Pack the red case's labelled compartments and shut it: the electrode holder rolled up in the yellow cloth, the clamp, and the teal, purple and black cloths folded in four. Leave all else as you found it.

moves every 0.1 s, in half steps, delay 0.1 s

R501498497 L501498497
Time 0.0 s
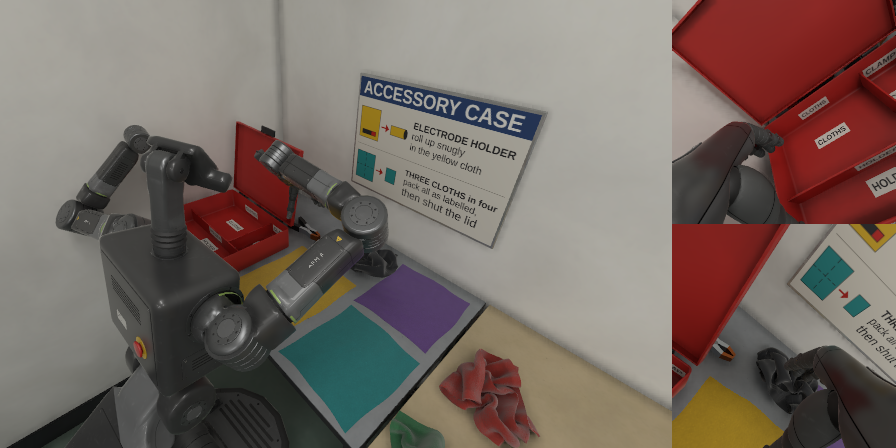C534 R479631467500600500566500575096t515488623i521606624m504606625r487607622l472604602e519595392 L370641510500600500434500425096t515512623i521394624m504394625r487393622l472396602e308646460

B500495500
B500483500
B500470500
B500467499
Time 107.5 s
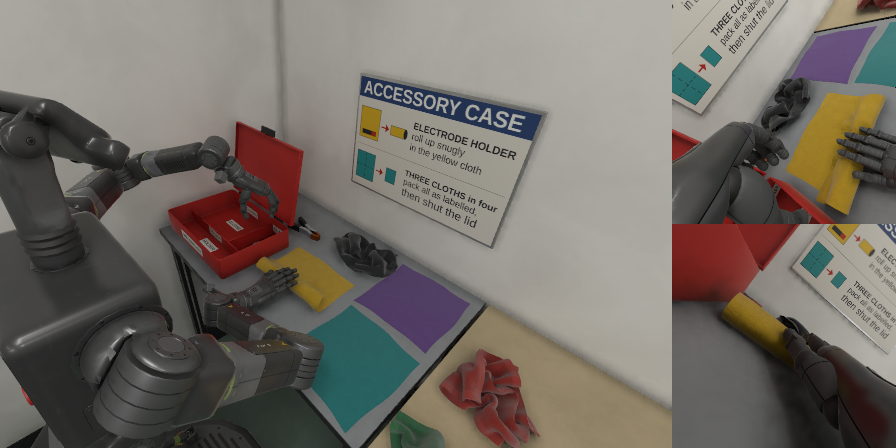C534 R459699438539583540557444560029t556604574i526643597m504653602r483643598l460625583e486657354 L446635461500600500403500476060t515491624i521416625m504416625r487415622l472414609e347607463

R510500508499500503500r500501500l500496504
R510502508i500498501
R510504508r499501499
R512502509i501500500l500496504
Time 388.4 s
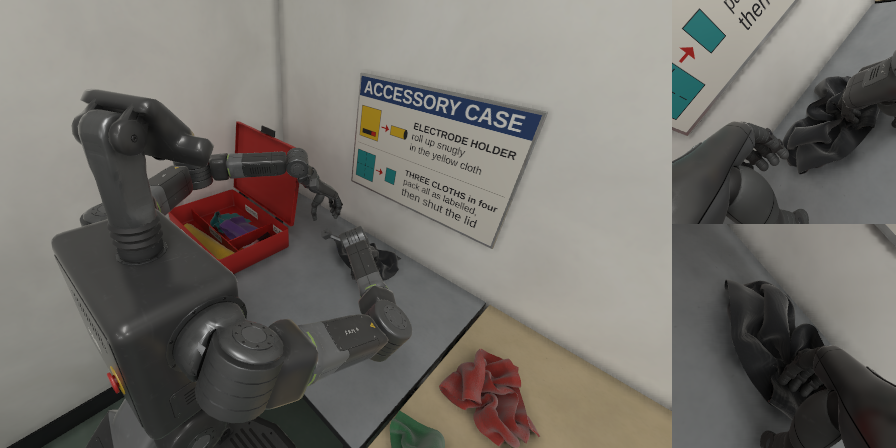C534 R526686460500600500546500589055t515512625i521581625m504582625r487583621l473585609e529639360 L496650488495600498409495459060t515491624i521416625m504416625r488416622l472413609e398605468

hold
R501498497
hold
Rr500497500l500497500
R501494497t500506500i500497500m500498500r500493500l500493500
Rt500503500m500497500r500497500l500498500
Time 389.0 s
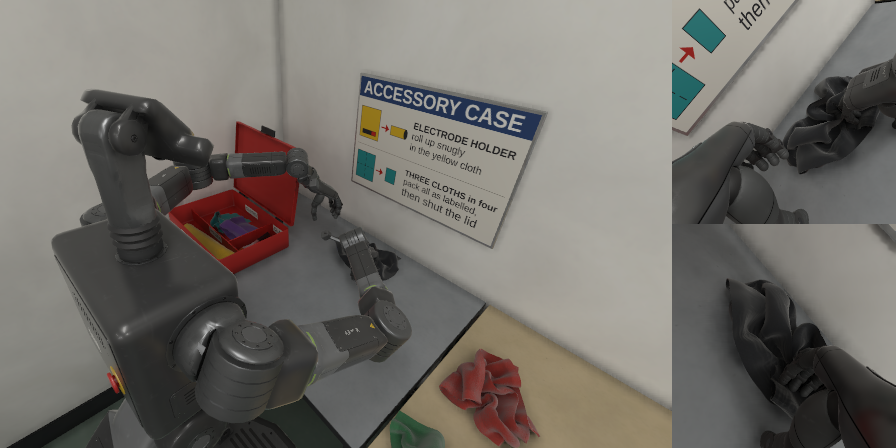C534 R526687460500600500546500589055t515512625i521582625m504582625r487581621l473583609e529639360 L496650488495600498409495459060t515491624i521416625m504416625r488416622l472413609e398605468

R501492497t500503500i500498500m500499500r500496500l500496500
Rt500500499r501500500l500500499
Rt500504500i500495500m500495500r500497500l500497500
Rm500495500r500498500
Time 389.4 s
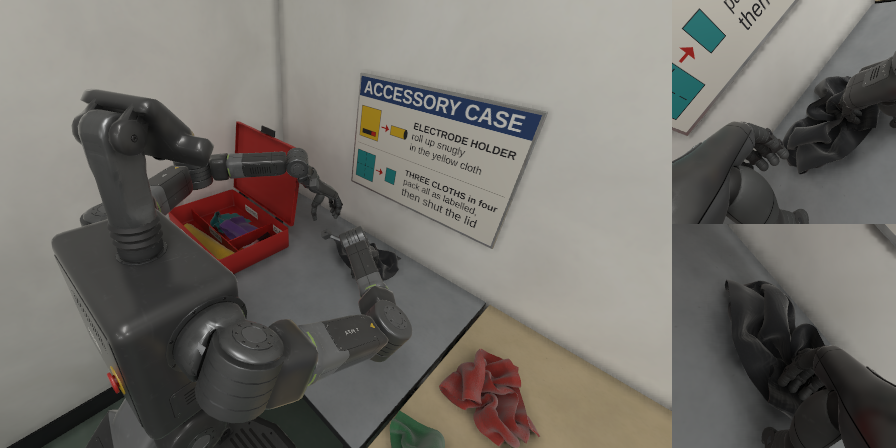C534 R526686460500600500546500589049t515516624i521579626m504580625r488577621l473579609e529638360 L496650488495600498409495459060t515491624i521416625m504416625r488416622l472413609e398605468

Rm500495500
Rt500505500i500497500m500499500r500495500l500495500
Rt499500500i500499500r500498500l500498500
Rt500502500i500498500m500499500r500496500l500496500
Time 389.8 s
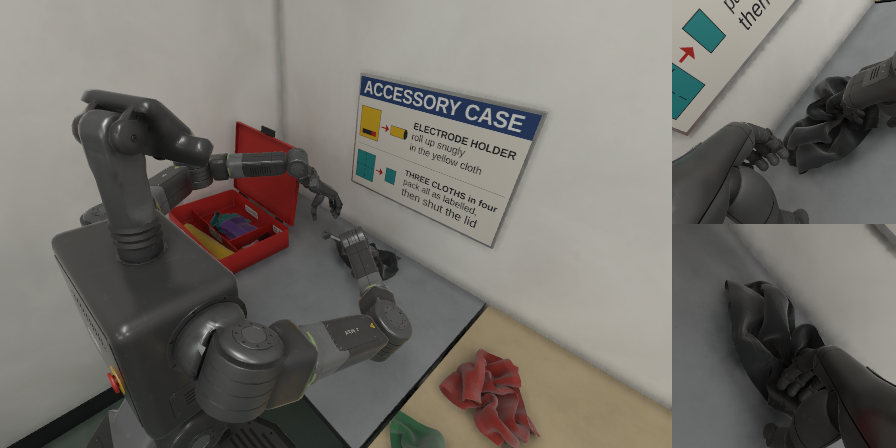C534 R526686460500600500546500589038t515521625i521573626m504575625r487573621l472574609e529638360 L496650488495600498409495459060t515491624i521416625m504416625r488416622l472413609e398605468

Rt501509498i500494499m500496499r500495500l500495500
Rt500503500i500497500m500497500r500499500l500499500
Ri500499500m500500501r500498500l500498500
Rt500504499i500497499m500499500r500497500l500497500
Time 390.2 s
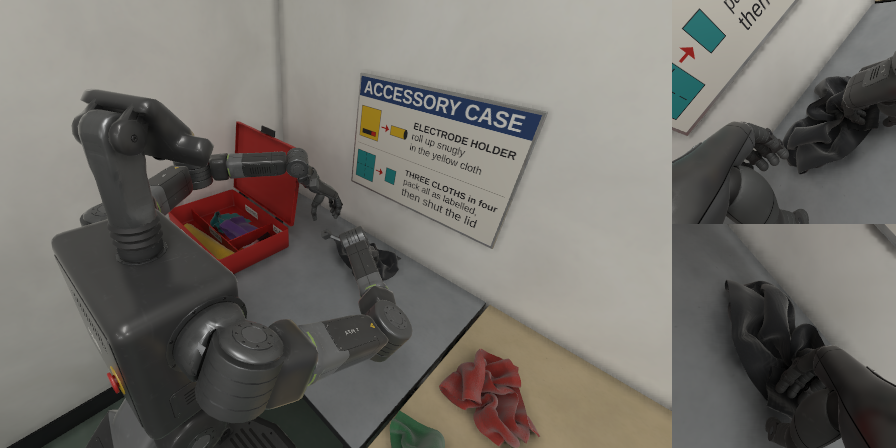C534 R526686460500600500546500589032t515524624i521570625m504572625r487570621l472572609e529638360 L496650488495600498409495459060t515491624i521416625m504416625r488416622l472413609e398605468

Rt499500500i500499500m500497500r500500501l501500500
Rt500504499i500498500m500498499r500497500l500497500
Rt500497501i500502501m500500501r500499500l500499500
Rt500498500i500501500m500499500
Rt501506499i500497499m500498500r500498500l500498500
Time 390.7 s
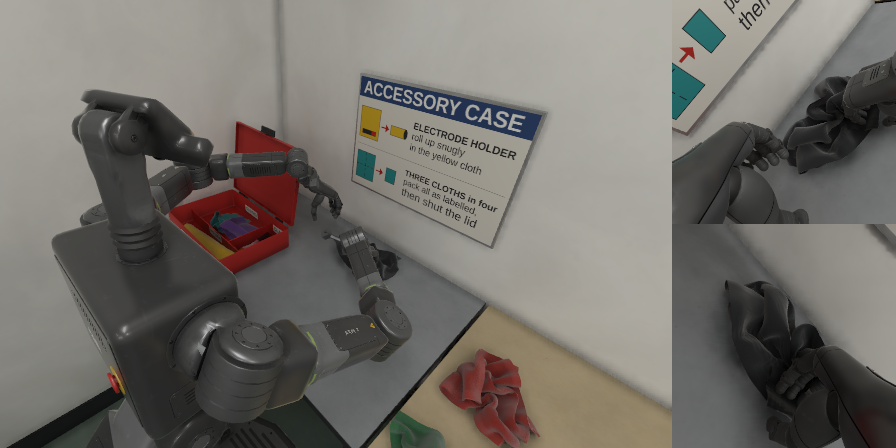C534 R526686460500600500546500589030t515525624i521569625m504571626r487567622l472569609e529638360 L496650488495600498409495459060t515491624i521416625m504416625r488416622l472413609e398605468

Rt500502500i500498500m500497500r500501500l500501500
Rt500504500i500498500m500499500r500498500l500498500
Rt499497501i500502501r500499500l500499500
Rt500499500i500499500m500499500r500498500l500498500
Rt500505499i500497499m500497499r500497500l500497500
Rt500502500i500497500m500497500r500499500l501500500
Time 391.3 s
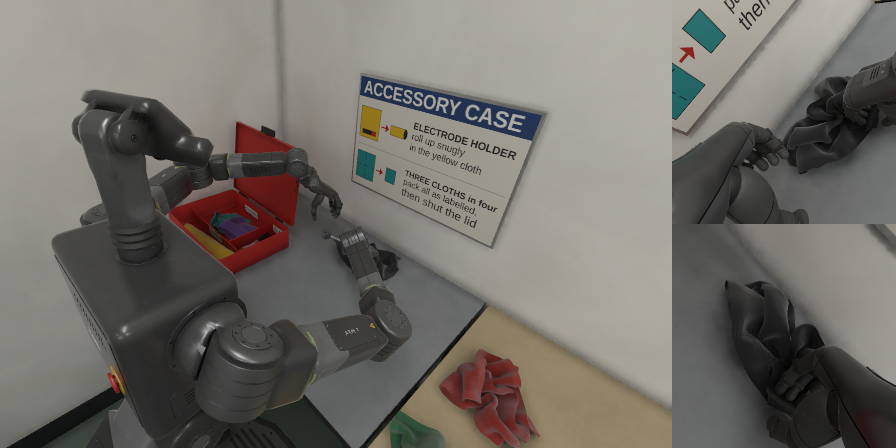C534 R526686460500600500546500589025t515528624i521567625m504568625r487565622l472567609e529638360 L496650488495600498409495459060t515491624i521416625m504416625r488416622l472413609e398605468

Rt500503500i500498500m500499500r500498500l500498500
Rt500497501i500502501r500501500l500501500
Rt500501500i500499500m500499500r500499500l500498500
Rt501507498i500496499m500497499r500497500l500497500
Rt500502500i500496500m500497500r500499500l500499500
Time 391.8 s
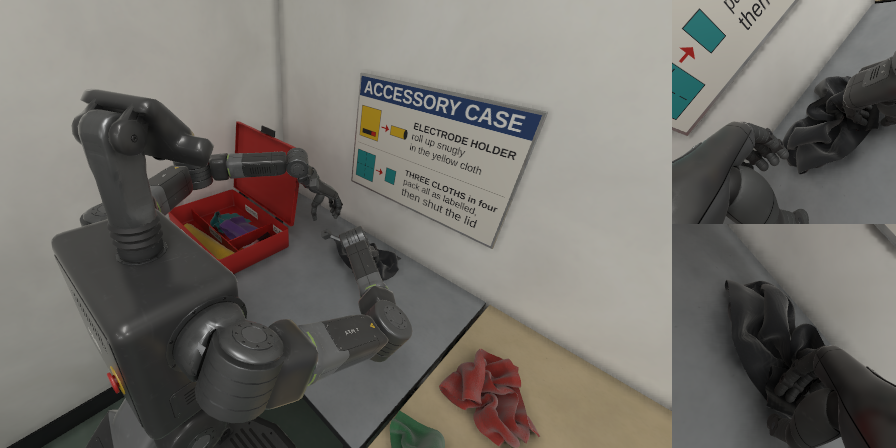C534 R526686460500600500546500589018t515532624i521564625m504565625r487563622l472564609e529638360 L496650488495600498409495459060t515491624i521416625m504416625r488416622l472413609e398605468

Rt500503500i500498500m500499500r500497500l500498500
Rt500508498i500496499m500498500l500498500
Rt501517494i500491497m500496498r500497500l500497500
Rt501515495r500498500
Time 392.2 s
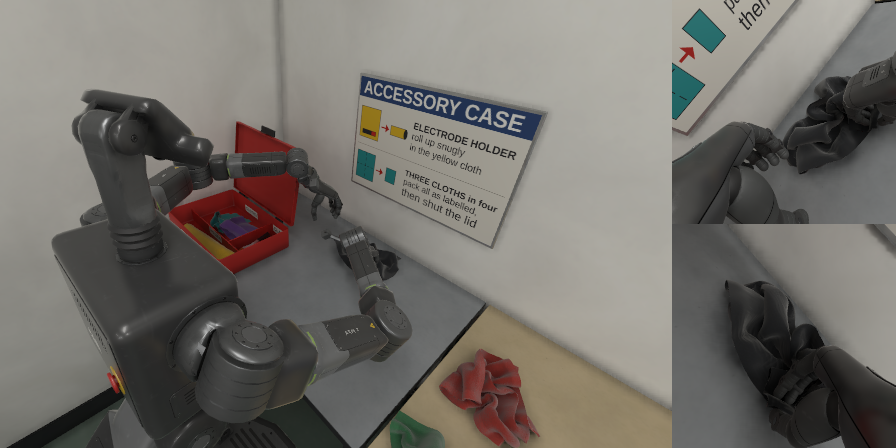C534 R526686460500600500546500589009t516538623i521560624m504563625r487560622l472562609e529638360 L496650488495600498409495459060t515491624i521416625m504416625r488416622l472413609e398605468

Rt501510496i500494498m500496499r500498500l500498500
hold
Rt501509497
Ri499493498m500497499r500499500l500499500
hold
Rt501510496m500496499r500498500l500498500
Ri500492497
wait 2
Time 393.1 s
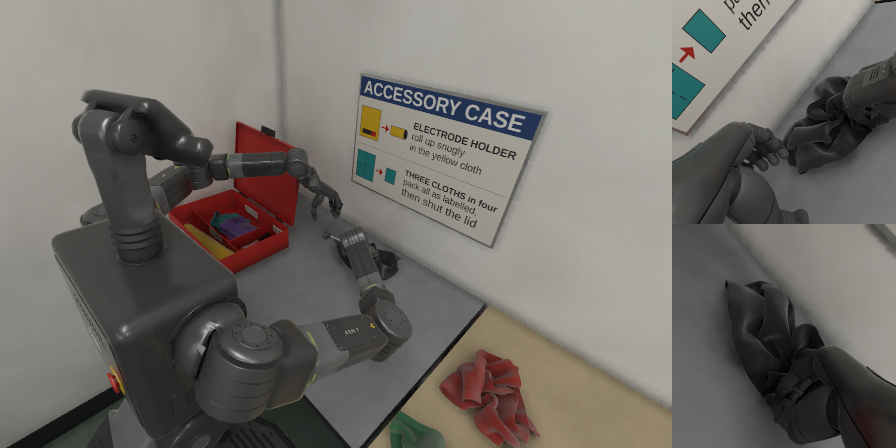C534 R526686460500600500546500589001t516543621i521558624m504560624r487556622l472557609e529638360 L496650488495600498409495459060t515491624i521416625m504416625r488416622l472413609e398605468

hold
Rt501511496
Rm500496499r500499500
hold
Ri499491497l501499500
Rm501495498
R501494497
R500486496t501511495
R499478494i500490497r500499500
R500468493
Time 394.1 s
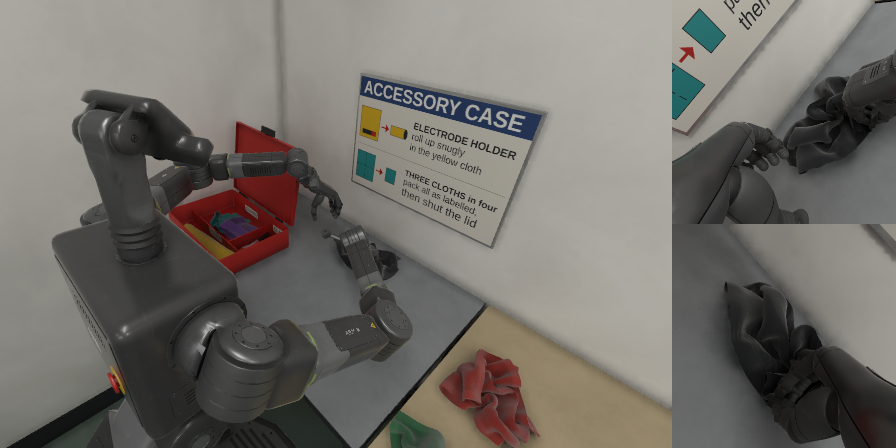C534 R526684460500600500546500589001t516543622i521559625m504559625r487555622l473556609e529638359 L496650488495600498409494459060t515491624i521416625m504416625r488416622l472413609e398605468

R503460489
R502454487t501512495
R500454484e518480491
R500452481503500498500e521480488
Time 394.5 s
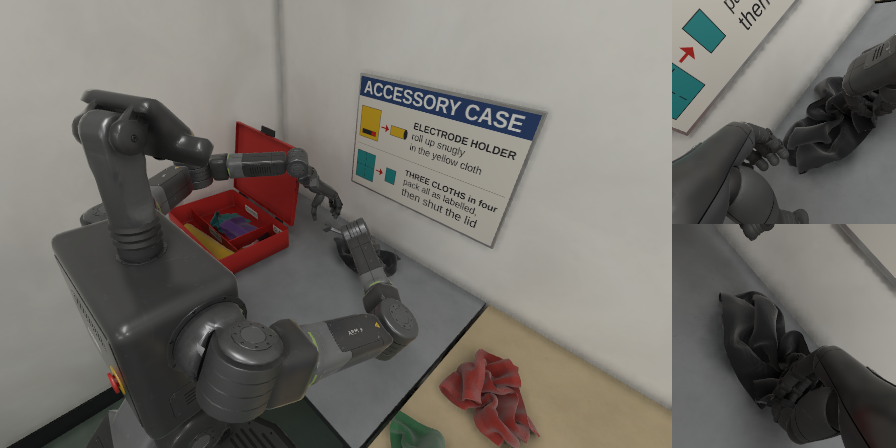C534 R526677458500600501546500589001t516543622i522558625m504559625r487554622l473556609e531636358 L496650488495600498409495459060t515491624i521416625m504416625r488416622l472413609e398605468

R504452479507500496500l500499500
R501454478507500496500
R502456476506500499500
R502454476506500499500
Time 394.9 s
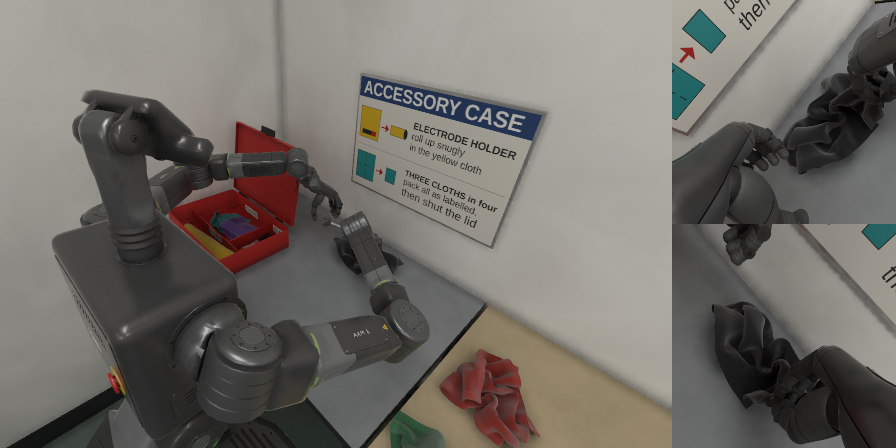C534 R527667454502600505546495589001t516543622i522558625m504559625r487554622l473556609e535633355 L496650488495600498409495459060t515491624i521416625m504416625r488416622l472413609e398605468

R503456477507500496500
R503454477507500496500
R502456476507500496500
R502454476505500497500
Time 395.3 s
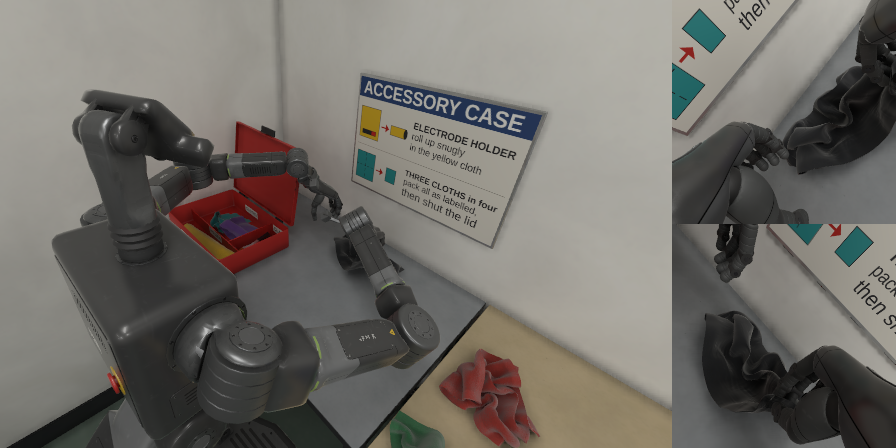C534 R527658450505599510546489588001t516543622i522558625m504559625r487554622l473556609e539631351 L496650488495600498409494459060t515491624i521416625m504416625r488416622l472413609e398605468

R500456477505500497500
R503454477507500496500
R503454477507500496500e516482484
R503454477508500498500e516480484
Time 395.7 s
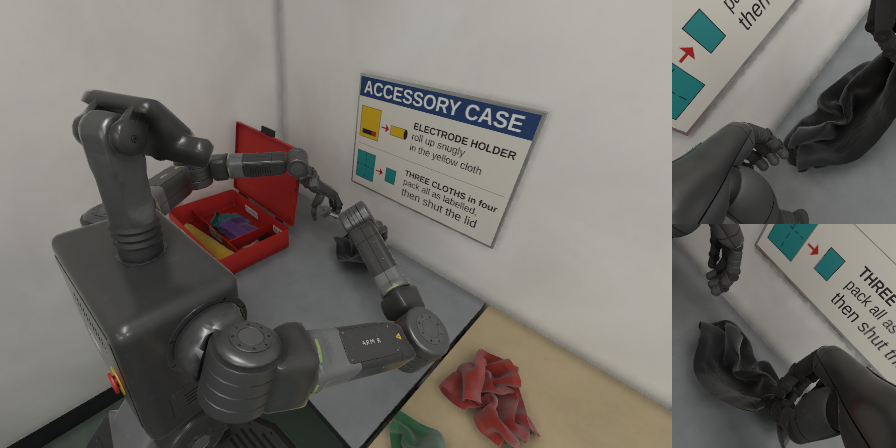C534 R528649446507599514545484588001t516543622i522558625m504559625r487554622l473556609e542629347 L496650488495600498409494459060t515491624i521416625m504416625r488416622l472413609e398605468

R502456476506500499500
R502456476505500497500
R500456477505500497500
R501458478507500496500
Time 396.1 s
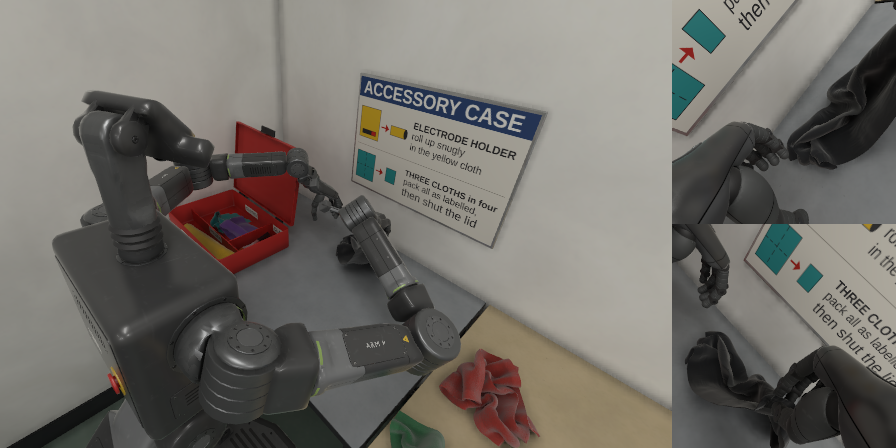C534 R529640441510598519545479587001t516543622i522558625m504559625r487554622l473556609e545625344 L496650488495600498409494459060t515491624i521416625m504416625r488416622l472413609e398605468

R500462481505500497500
R501470486503500498500
R500478488503500498500
R500488493
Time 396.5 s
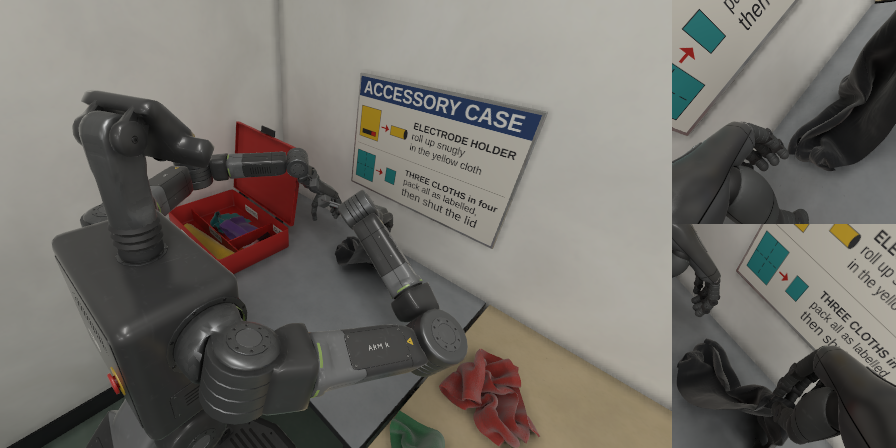C534 R529633438511597522545475586001t516543622i522558625m504559625r487554622l473556609e546623341 L496650488495600498409494459060t515491624i521416625m504416625r488416622l472413609e398605468

hold
hold
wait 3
R497500499
hold
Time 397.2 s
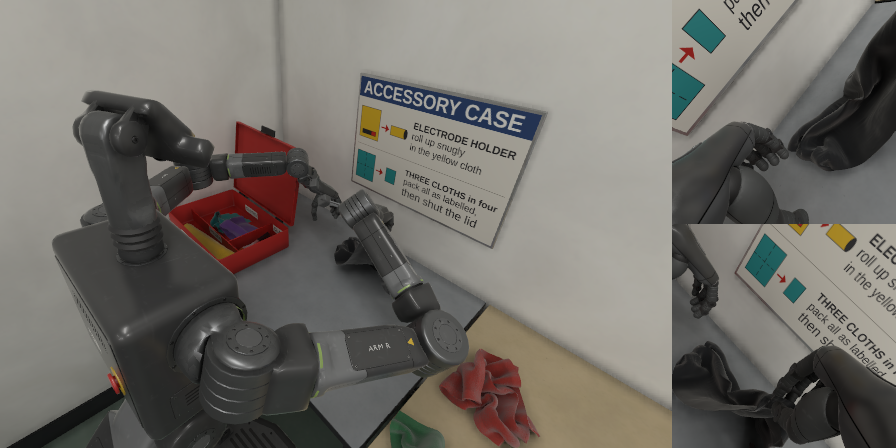C534 R529633438512597523545474586001t516543622i522558625m504559625r487554622l473556609e547622341 L496650488495600498409494459060t515491624i521416625m504416625r488416622l472413609e398605468

R499498498
hold
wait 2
L495494484500506500500t500497500i500502500r500501500l501501500
L491490470501510497500t500492500i500504500m500502500r500504500l501505500e485494502
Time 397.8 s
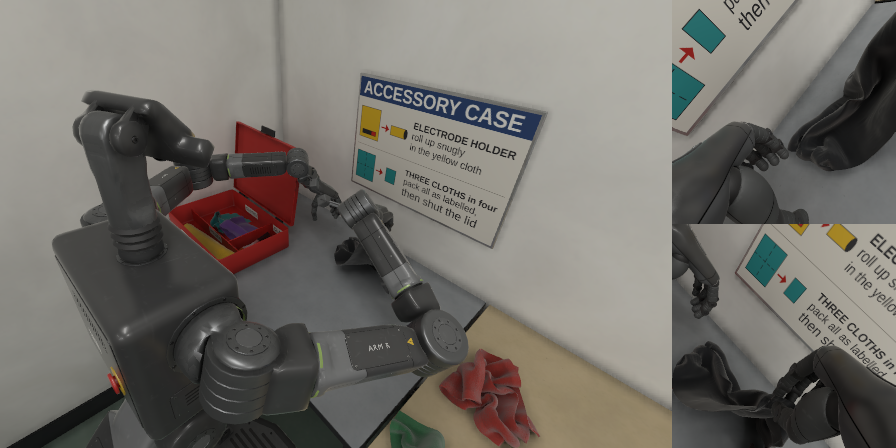C534 R529633438512597523545474586001t516543622i522558625m504559625r487554622l473556609e547622341 L496650488495600498409494459060t515491624i521416625m504416625r488416622l472413609e398605468

L485486455501514497500t500496500m500505500l500504500e473492502
L480484444501518497500t500495500i500503500m500502500r500506500l500505500
L480482435501522497500t500499500m500501500r500502500l500500499
L479480434501524497500t500496500i500505500m500505500r500505500l500504500
